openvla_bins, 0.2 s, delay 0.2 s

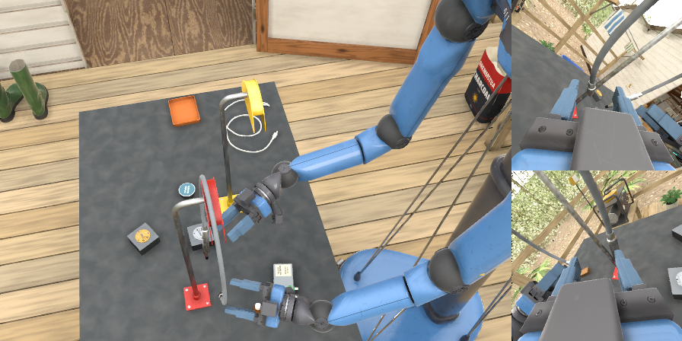R -78 157 1321, -71 65 -27, -57 -31 76, 60. L -56 312 1245, -97 -18 14, 18 -98 -2, 60. Base. Camera 1363, -1 -60 -80

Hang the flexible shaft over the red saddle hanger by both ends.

146 113 133 128 128 128 254 152 130 125 128 128 128 254 128 128 128
